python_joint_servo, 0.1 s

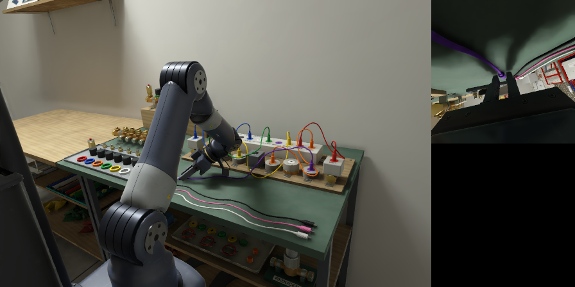R joints -5 47 84 48 81 44, 455 199 878, -38 70 -60, -88 -48 0, 18. Torso joints 431. Base. Camera -235 -432 1362, 77 53 -37, 54 -84 -8
arm.servo_j([-0.087, 0.823, 1.459, 0.833, 1.420, 0.773])
arm.gripper.move(0.018)
torso.move(0.431)
base.move(0.000, 0.000, 0.000)

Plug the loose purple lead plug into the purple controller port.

arm.servo_j([-0.090, 0.830, 1.461, 0.835, 1.411, 0.768])
